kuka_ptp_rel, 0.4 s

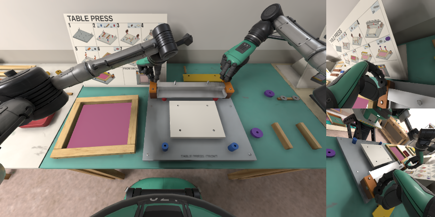R joints 84 38 -63 49 105 -108 -106, 558 -286 91, 0 0 -100, -51 86 0, 20, tips 14 30 124, 24 66 125, 6 64 125, -10 40 62, -21 39 57. L joints 81 20 -75 94 36 -108 96, 554 44 91, -1 1 -100, -82 -57 0, 21, tips 15 -29 124, 23 -65 125, 6 -64 125, -10 -41 63, -21 -39 57. Torso joints 222. Base. Head 0 46. Camera 144 0 440, 57 0 -82, 0 -100 0

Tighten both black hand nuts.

R: PTP_REL {A1 -8.15, A2 18.68, A3 1.68, A4 27.60, A5 1.21, A6 30.63, A7 43.81}
R: GRIP(5.2)
R: SET_thumb({thumb_x 0.7, thumb_y 5.7, thumb_z -3.2})
R: SET_index({index_x -0.1, index_y -3.0, index_z -1.8})
R: SET_middle({middle_x 0.1, middle_y -3.8, middle_z -1.9})
R: SET_ring({ring_x 0.1, ring_y 0.0, ring_z -2.5})
R: SET_little({little_x 0.6, little_y 1.0, little_z -2.7})
L: PTP_REL {A1 -0.84, A2 14.28, A3 1.15, A4 8.47, A5 10.86, A6 28.97, A7 -39.38}
L: GRIP(5.6)
L: SET_thumb({thumb_x 0.7, thumb_y -4.1, thumb_z -2.1})
L: SET_index({index_x 0.0, index_y 2.1, index_z -0.5})
L: SET_middle({middle_x 0.5, middle_y 2.4, middle_z -1.0})
L: SET_ring({ring_x 0.1, ring_y 0.1, ring_z -4.0})
L: SET_little({little_x -0.1, little_y -1.0, little_z -2.5})
